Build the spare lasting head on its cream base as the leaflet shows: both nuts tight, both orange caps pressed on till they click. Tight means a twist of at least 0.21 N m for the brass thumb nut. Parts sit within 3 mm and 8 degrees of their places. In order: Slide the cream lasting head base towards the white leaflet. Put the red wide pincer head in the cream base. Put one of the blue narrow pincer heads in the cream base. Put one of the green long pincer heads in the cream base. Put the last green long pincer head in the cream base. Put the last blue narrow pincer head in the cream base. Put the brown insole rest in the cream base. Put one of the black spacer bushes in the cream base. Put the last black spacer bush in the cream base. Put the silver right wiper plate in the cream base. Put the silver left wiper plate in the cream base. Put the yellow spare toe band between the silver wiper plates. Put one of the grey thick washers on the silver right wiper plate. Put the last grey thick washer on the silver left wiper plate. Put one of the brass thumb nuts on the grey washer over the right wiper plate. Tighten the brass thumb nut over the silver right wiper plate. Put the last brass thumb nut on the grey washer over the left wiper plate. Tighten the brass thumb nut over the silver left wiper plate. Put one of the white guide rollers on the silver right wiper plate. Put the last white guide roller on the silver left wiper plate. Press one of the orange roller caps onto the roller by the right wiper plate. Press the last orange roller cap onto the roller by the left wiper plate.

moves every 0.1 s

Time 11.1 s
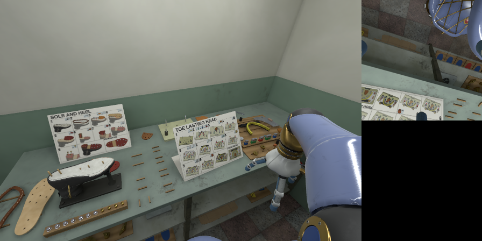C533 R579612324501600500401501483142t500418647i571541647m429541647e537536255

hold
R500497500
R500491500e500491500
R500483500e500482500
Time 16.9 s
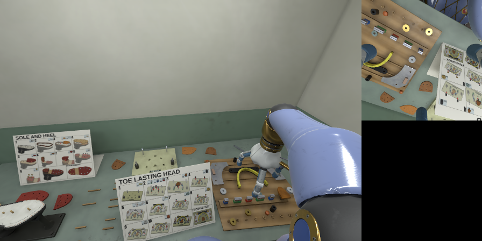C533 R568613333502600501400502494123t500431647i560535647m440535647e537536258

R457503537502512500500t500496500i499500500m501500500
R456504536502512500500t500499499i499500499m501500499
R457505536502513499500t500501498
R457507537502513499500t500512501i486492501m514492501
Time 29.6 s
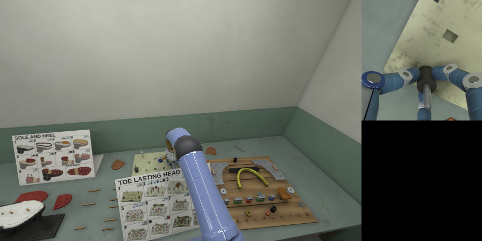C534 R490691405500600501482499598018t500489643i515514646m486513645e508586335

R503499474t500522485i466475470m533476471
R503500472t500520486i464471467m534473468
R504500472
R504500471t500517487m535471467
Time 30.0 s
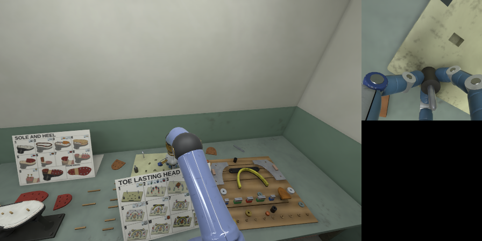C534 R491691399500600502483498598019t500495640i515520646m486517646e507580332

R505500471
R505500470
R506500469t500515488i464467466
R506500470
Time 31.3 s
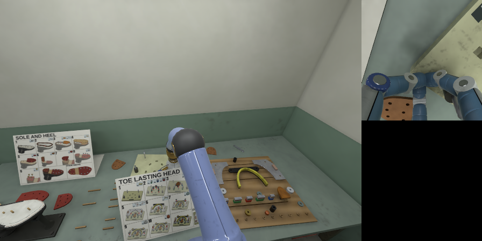C533 R492691386500600501483499598000t500498639i503508643m491501643e507573328

R499486500
R495477501500498500500i506500502
R489470503501494499500t500500501i502498501m500501501
R477470507502489499500t500505500i497496500m504498500
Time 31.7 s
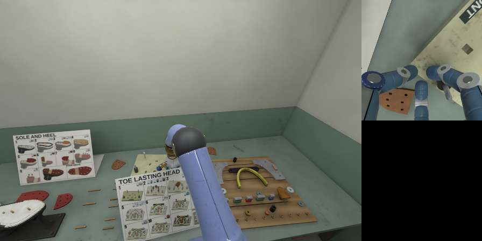C533 R490682387500600501479499598014t500485647i513508647m487507646e507568325

R465474511503483499500i496497500m504498500
R456482513504479499500t500505500i496497500m505498500
R453489514505477499500t500505500i496497500m504498500
R451493514505476500500t500505500i496497500m504498500
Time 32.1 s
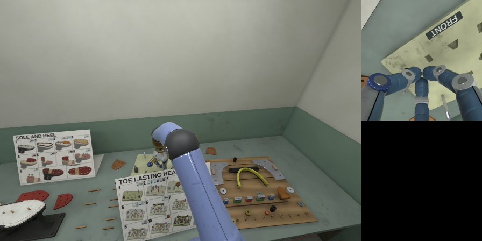C533 R473674392501600507453494588003t500492647i508505647m492505647e501570324

R451497514505476500500t500504500i495497500m505497500
R452499514506476501500t500506497i492496496m507495496
R453501514506477501500t500518489i478488484m521487484
R454502514505478502500t500529479i466481468m533480468
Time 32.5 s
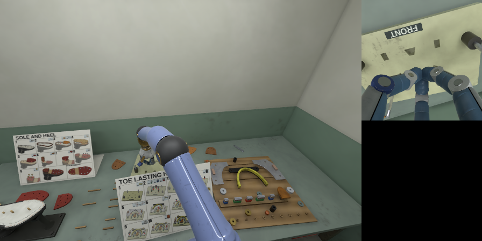C533 R453673398497599513426489566000t500494647i506504647m494504647e495579326

R457503513505479502500t500534473i462478458m538478459
R459505512505480503500t500533474i462478459
R462507511504481503500m537478460
R470511510503485503500
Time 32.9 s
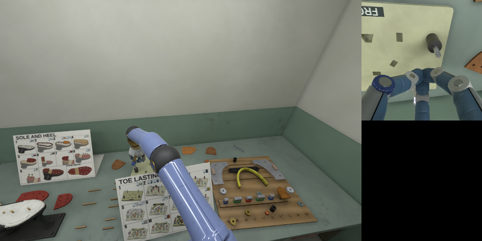C533 R436675403490598517411484542000t500496646i505504646m495504646e489592329

R481513507502490502500
R490510503502495501500
R496504501
hold
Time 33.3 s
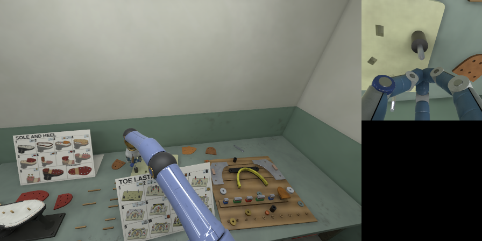C533 R431679405487598518407482533000t500496646i505504646m495504646e487600330

hold
R500509501
R500520502500500501500
R500526502
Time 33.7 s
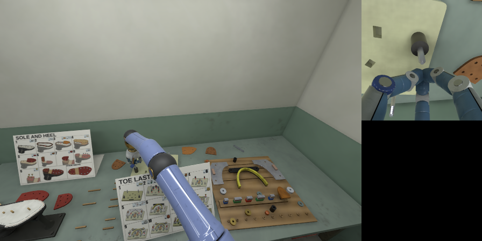C533 R430681405487597518407482533000t500496646i505504646m495504646e486603331

R500525500
R501520496500500500500
R502513492499500499500
R502506488498500499500
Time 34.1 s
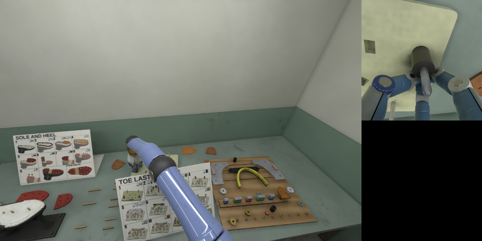C533 R431691404487598517407482533000t500496646i505504646m495504646e486606331

R502501486498500499500
R502500483498500498500t500528478i466479465m535479465
R503500478497499498500t500530476i464477460m538477460
R503499474496499498500m538476459
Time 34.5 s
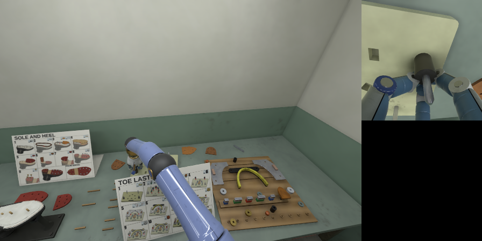C534 R432692400489598516407484533000t500498645i503506646m494506647e486601329

R503499473496500498500
R503499472496500498500i464474459
R502499472496500498500
R502499472496500497500
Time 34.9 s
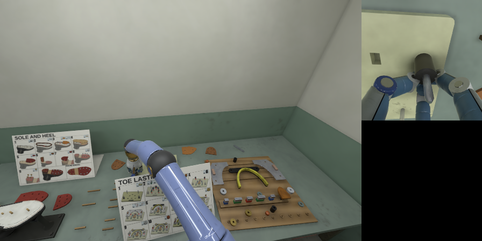C534 R433692394491599512407487534000t500498645i504507647m494506647e486596328

R502500472496500497500
R501499471496500498500
R501499471496500498500
R501499471496499498500
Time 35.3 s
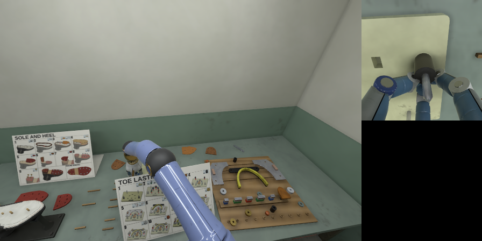C534 R434692387493599509407491534000t500498645i504507647m494506647e486592326

R500499471496499498500
R500499471496500498500
R500499470496500498500
R500499471497500498500
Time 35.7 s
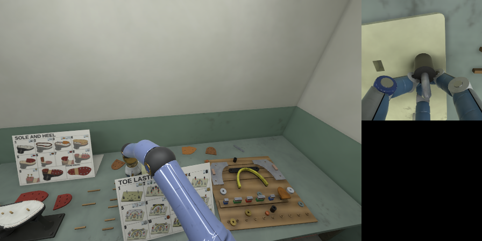C534 R436692381495600506406494534000t500498645i503506647m494505647e486588324

R499499473497500498500
R498499478
hold
hold
